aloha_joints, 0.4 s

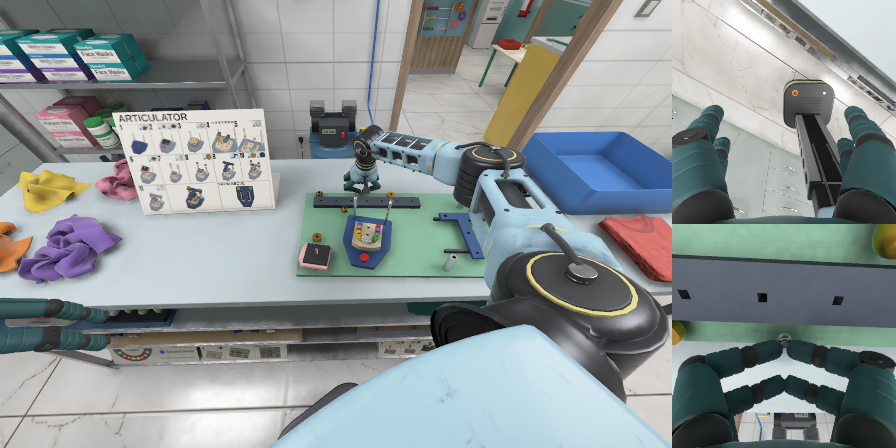R joints 72 54 -85 62 -105 65 133, 593 -456 23, 22 -13 -97, 51 86 0, 2, tips 19 -9 109, 19 10 109, -19 7 108, -19 -6 108. L joints 125 65 -100 128 -65 98 -27, 351 216 275, 0 0 -100, 0 -100 0, 112, tips 19 66 131, 19 -66 131, -19 -66 131, -19 66 131. Torso joints 738. Base. Head -33 50. Camera 119 -43 574, 54 -35 -76, -55 -84 0
[2.176, 1.134, -1.750, 2.230, -1.142, 1.708, -0.467, 1.00, 0.019, 0.066, 0.131, 0.019, -0.066, 0.131, -0.019, -0.066, 0.131, -0.019, 0.066, 0.131, 1.255, 0.941, -1.487, 1.083, -1.838, 1.136, 2.313, 0.02, 0.019, -0.009, 0.109, 0.019, 0.010, 0.109, -0.019, 0.007, 0.108, -0.019, -0.006, 0.108, 0.738, 0.000, 0.000, 0.000, -0.580, 0.868]

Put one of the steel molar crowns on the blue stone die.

[2.173, 1.136, -1.752, 2.233, -1.147, 1.705, -0.466, 1.00, 0.019, 0.066, 0.131, 0.019, -0.066, 0.131, -0.019, -0.066, 0.131, -0.019, 0.066, 0.131, 1.355, 0.991, -1.477, 1.164, -1.825, 1.251, 2.320, 0.00, 0.019, -0.006, 0.107, 0.019, 0.005, 0.106, -0.019, 0.004, 0.106, -0.019, -0.004, 0.107, 0.740, 0.000, 0.000, 0.000, -0.580, 0.868]
